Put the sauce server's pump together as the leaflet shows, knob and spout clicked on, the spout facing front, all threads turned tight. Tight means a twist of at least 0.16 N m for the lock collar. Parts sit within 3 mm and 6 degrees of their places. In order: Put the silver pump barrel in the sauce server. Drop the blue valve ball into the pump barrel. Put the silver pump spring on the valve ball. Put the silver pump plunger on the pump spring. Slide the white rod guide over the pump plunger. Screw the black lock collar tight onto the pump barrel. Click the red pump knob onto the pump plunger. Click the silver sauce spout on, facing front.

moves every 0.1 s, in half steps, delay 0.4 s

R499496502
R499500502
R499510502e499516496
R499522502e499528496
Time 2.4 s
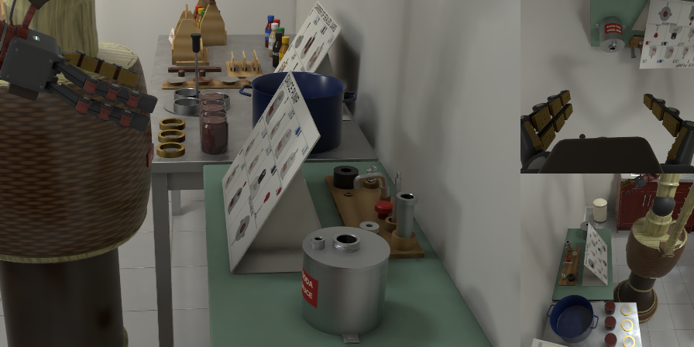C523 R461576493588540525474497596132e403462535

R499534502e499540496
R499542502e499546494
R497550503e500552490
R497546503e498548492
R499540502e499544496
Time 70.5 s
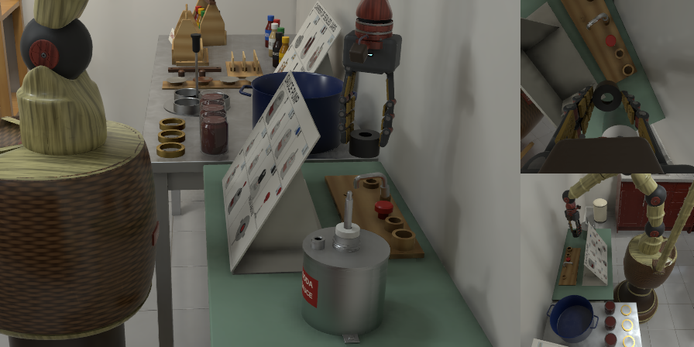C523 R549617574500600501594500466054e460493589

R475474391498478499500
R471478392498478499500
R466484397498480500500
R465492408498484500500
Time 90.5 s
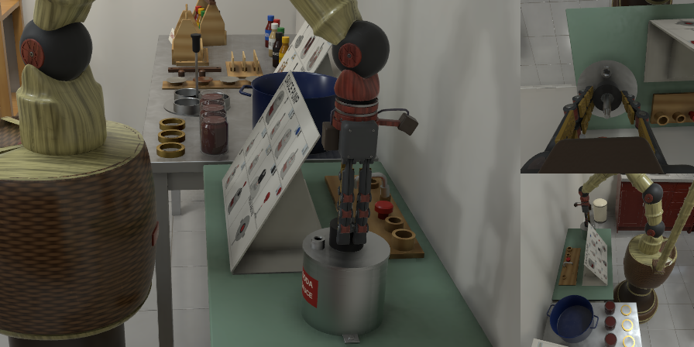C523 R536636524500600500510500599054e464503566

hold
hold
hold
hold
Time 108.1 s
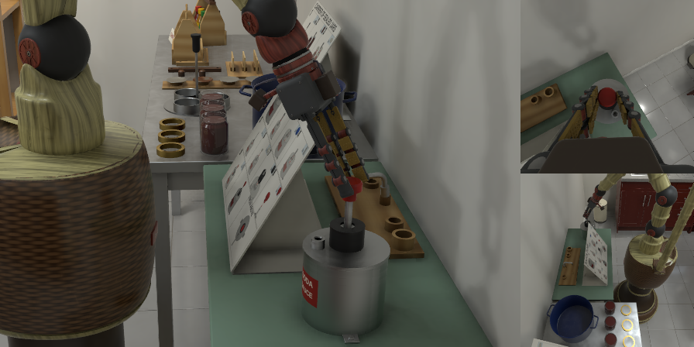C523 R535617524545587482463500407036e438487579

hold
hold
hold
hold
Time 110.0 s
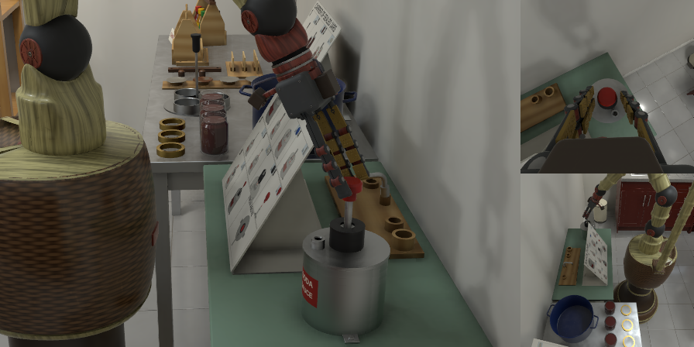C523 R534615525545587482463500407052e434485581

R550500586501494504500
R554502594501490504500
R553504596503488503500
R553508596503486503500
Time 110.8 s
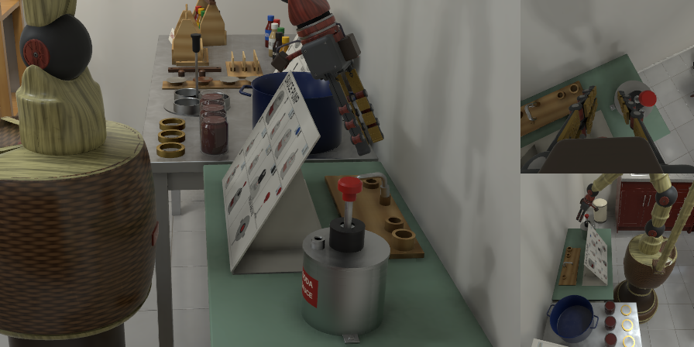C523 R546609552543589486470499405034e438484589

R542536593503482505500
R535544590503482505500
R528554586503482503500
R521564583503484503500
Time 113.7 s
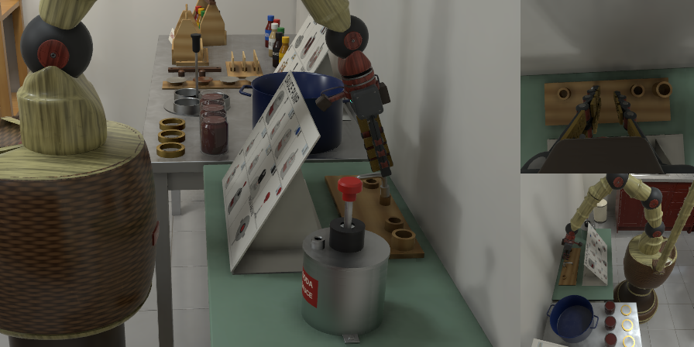C523 R565649620533594502507500400026e473505609

R501514498502498500500
hold
R498498499500500500500
R498496499500500500474
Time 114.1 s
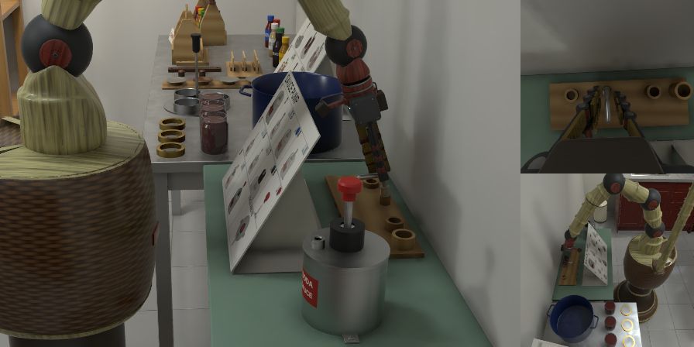C523 R566657626532595502507500400026e478510612

R498498499
hold
hold
hold
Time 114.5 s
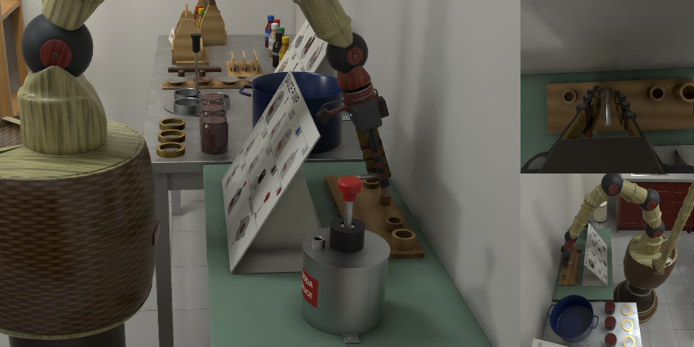C523 R566658626532595503508500400026e479511612

hold
hold
hold
hold
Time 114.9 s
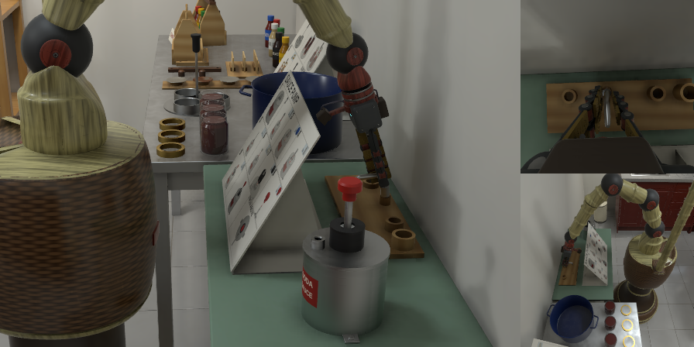C523 R566658626532595503508500400012e479511612

hold
hold
hold
R496474499
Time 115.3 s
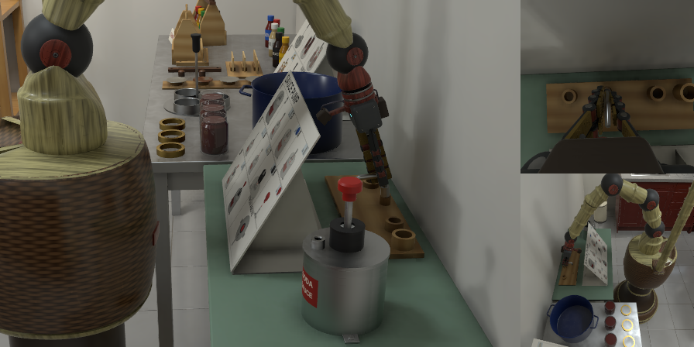C523 R566658626532595503508500400011e479511612

R492454494
R498444474
R505450447
R511456421501500504500
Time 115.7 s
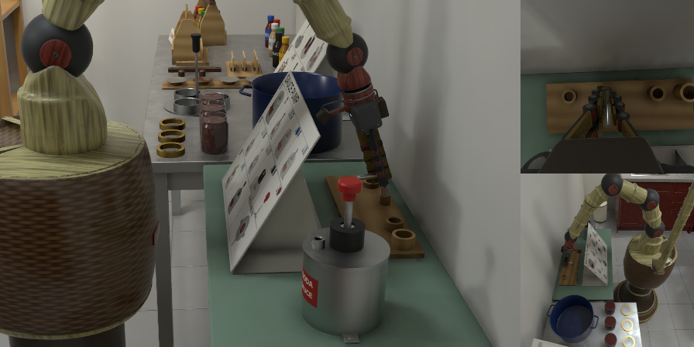C523 R566657626532595503508500400010e478510612

R513456402
R508456393499500504500
R500456393
R492456395499500504500
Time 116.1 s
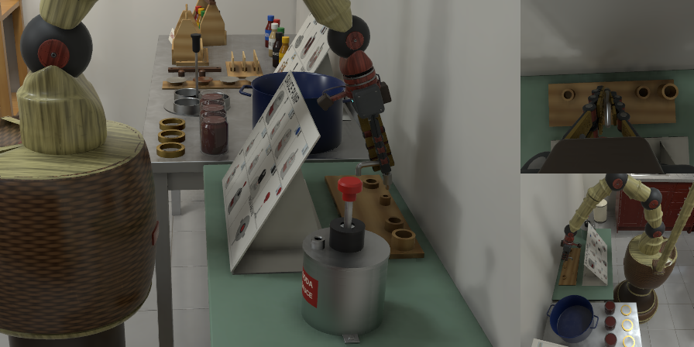C523 R567647616532595503508500400010e474504606

R486456394499502504500
R480456394499502504500
R474458395497500505500
R464458398497500505500
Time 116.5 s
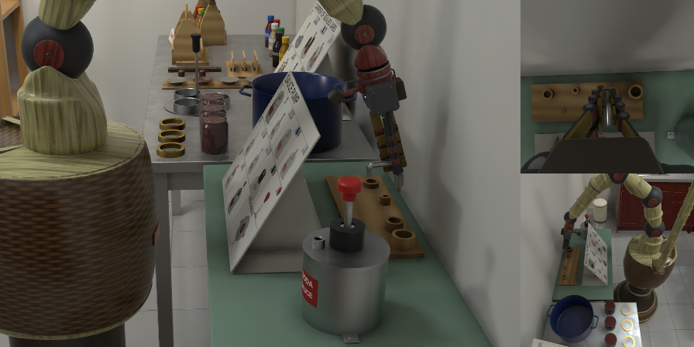C523 R567638594529596503508501400010e470500596

R457460402498500507500
R446462406
R438462410499500504500
R427464415499500504500
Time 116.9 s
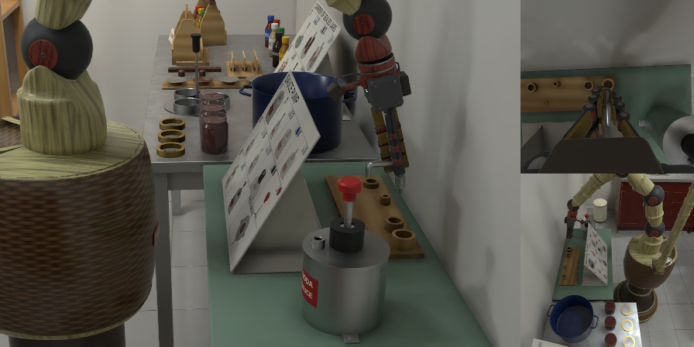C523 R562630572526596503508501400010e464497587

R421466423498500507500
R414472429498500507500
R408478436
R407488443499502504500
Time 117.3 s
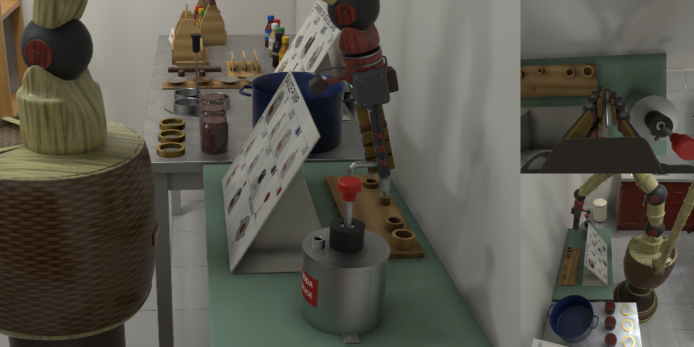C523 R550623553524597503508501400010e455492581

R411496448
R435508454499500504500
R462514464
R484512479
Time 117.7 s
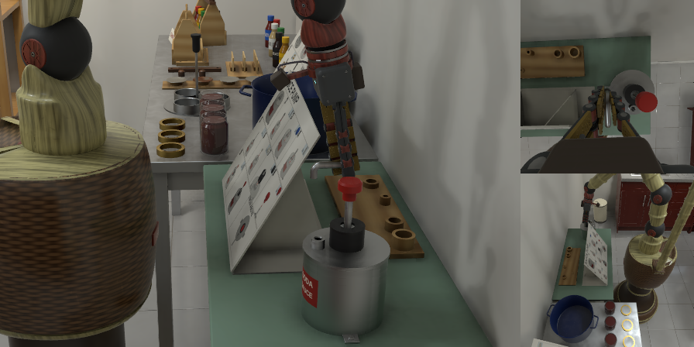C523 R531619540521598502508501400010e443488578

hold
hold
R495496505498500500500
R497496503
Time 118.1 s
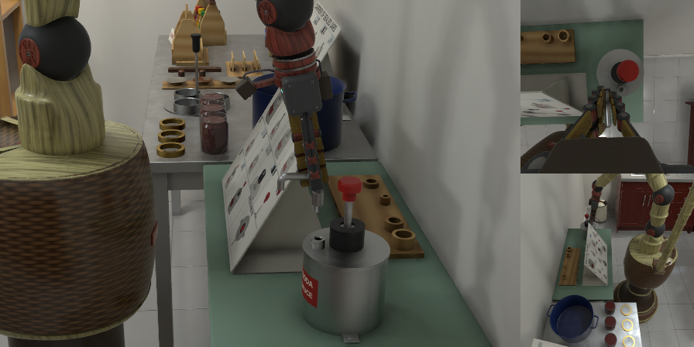C523 R522621532519598503508501400010e441488575

hold
hold
hold
hold
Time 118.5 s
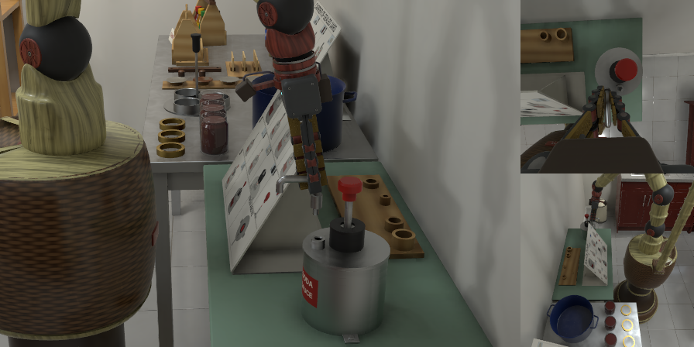C523 R522621532519598502508500400010e441487576

R497496505
hold
hold
hold
R499500488
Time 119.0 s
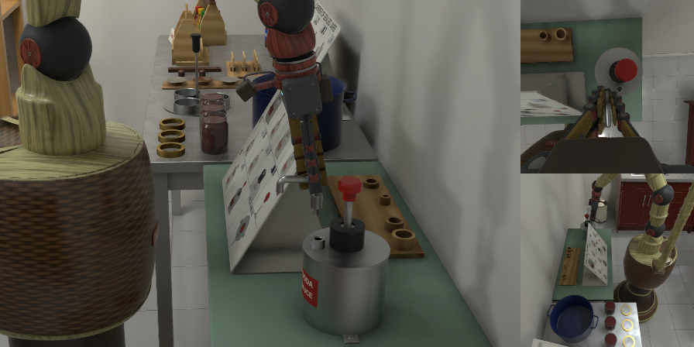C523 R522621532519598502508500400010e441487576

R500504473498500499500
R500506465498498499500
R500506467496498499500
R500510475
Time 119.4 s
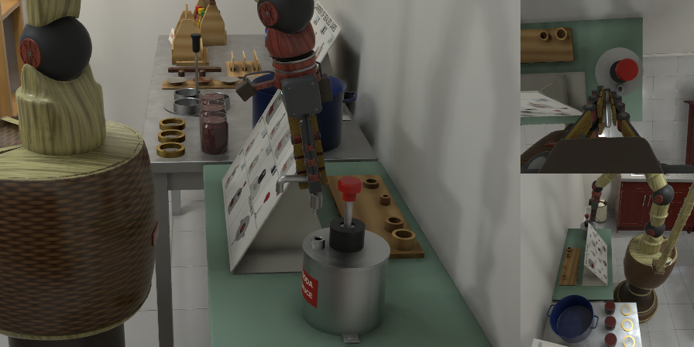C523 R522621531519598501508500400010e441488575

R499514486496500499500
R499516494
R498516499
R498516500
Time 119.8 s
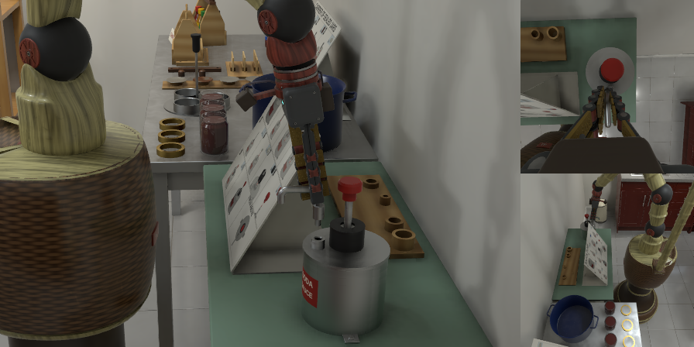C523 R523623524519598500509498400010e443489572

R497516503
R497516503
R497516503
R497514503
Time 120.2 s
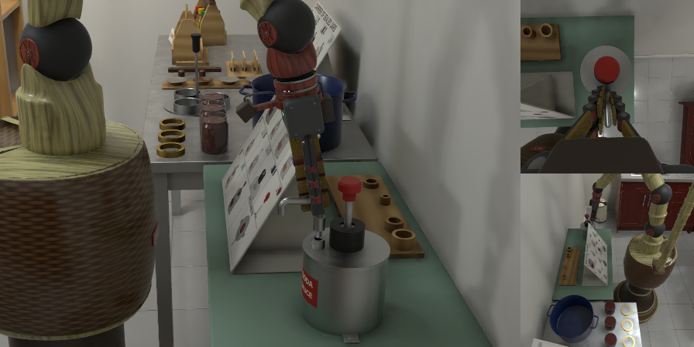C523 R523628523520598499509497400010e445491570

R497514503
hold
R497514503
hold
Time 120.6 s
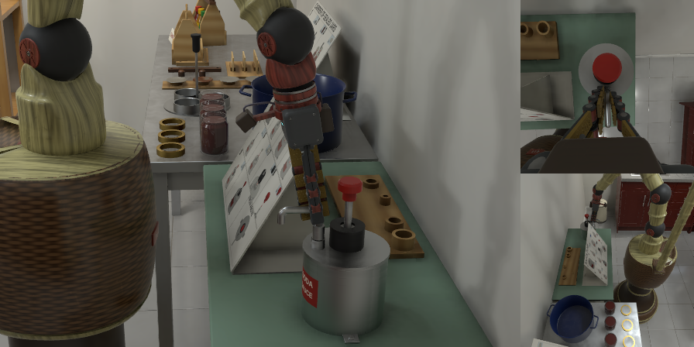C523 R523630523520598499509497400010e446492570

hold
R497504503
R498498500500500500523
hold
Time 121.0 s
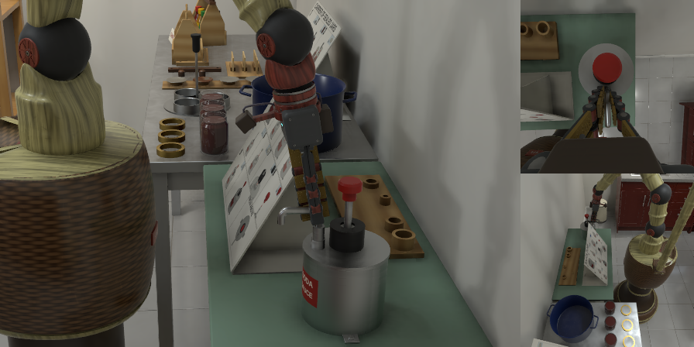C523 R523631523520598499509497400010e447492569

hold
hold
hold
hold
R497494503
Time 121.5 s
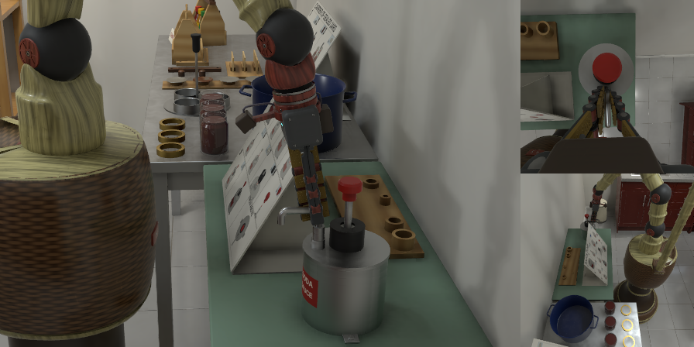C523 R523631523520598499509497400010e446492570

hold
hold
Re514496490
hold
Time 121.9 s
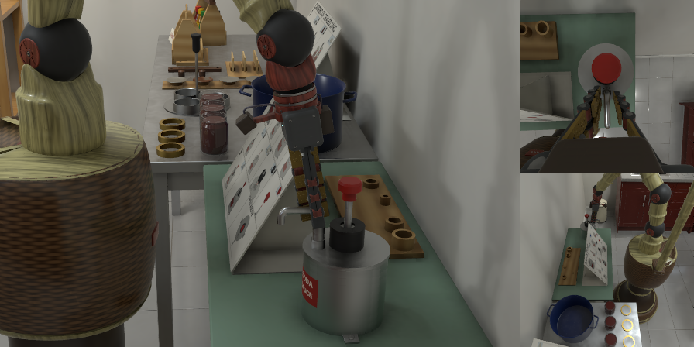C523 R523631523520598499509497400033e446492569

hold
hold
hold
hold
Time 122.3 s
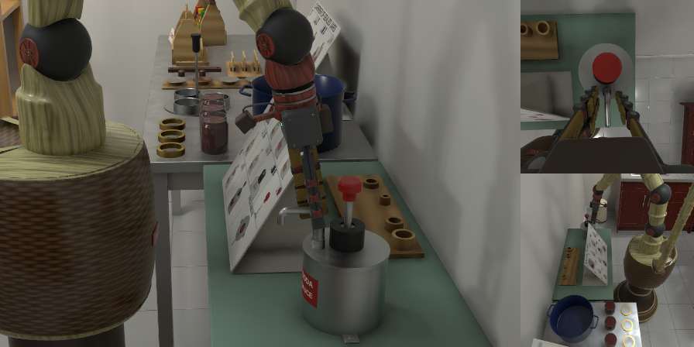C523 R523631523520598499509497400034e447491569

hold
R497496503
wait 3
R486484501
R473468500500500500526
R458450498501500496500
R450444496502500491500
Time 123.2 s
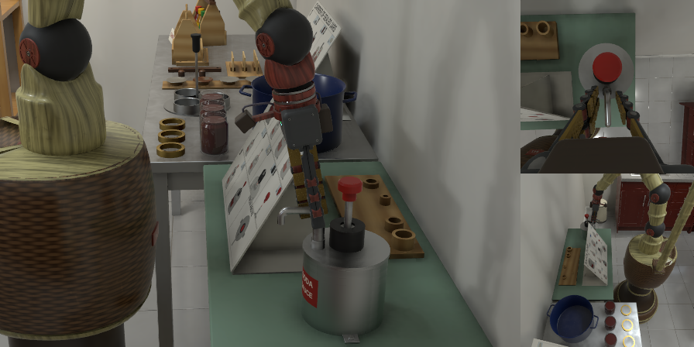C523 R522631523520598499509497400034e446491569

R437442495504500484500
R429442495505498478500
R427442496504498476500
R433446496505500478500
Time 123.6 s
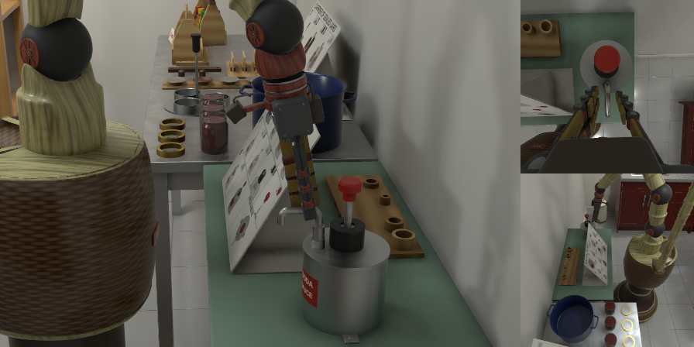C523 R516624523522598499509497400037e437487573

R450458496504500483500
R464472497503498489500
R481486499503498495500
R494494500
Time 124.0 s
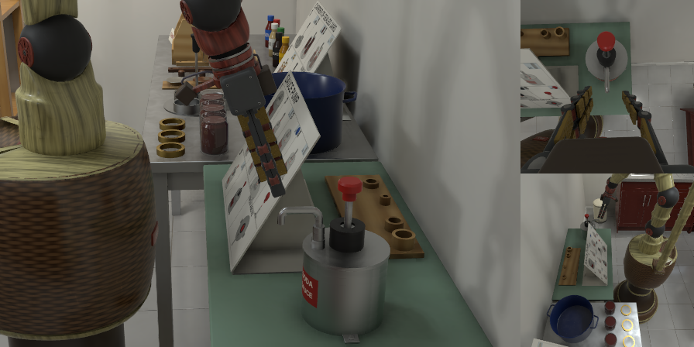C523 R502612521537593502509498400060e421482582

hold
hold
hold
hold
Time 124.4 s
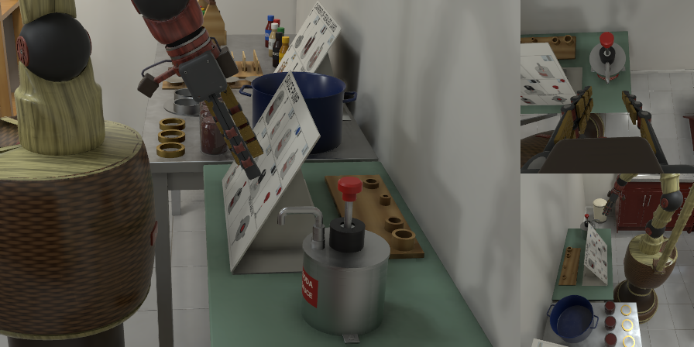C523 R496608521544590505510500401060e417482584

hold
hold
hold
hold
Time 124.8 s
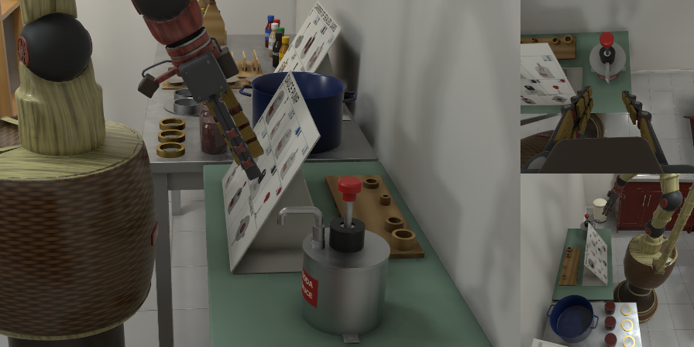C523 R496608521544590505510500401060e417482584

hold
hold
hold
hold
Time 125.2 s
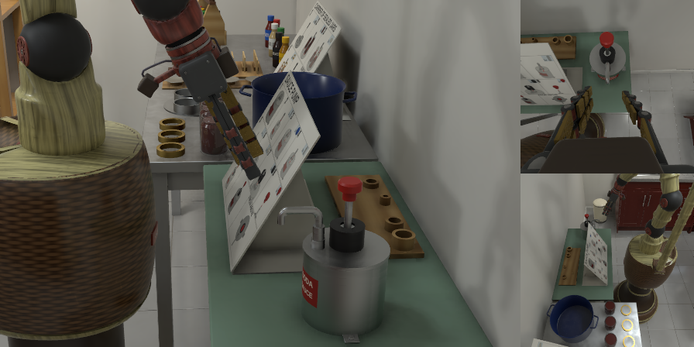C523 R496608521543590505510500401060e417482584

hold
hold
hold
hold
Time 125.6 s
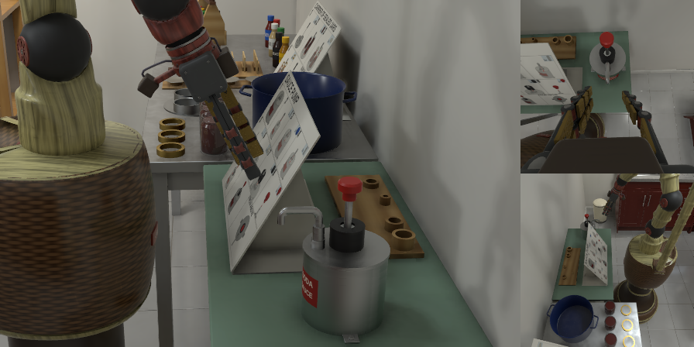C523 R496608521543590505510500401060e417482584

done
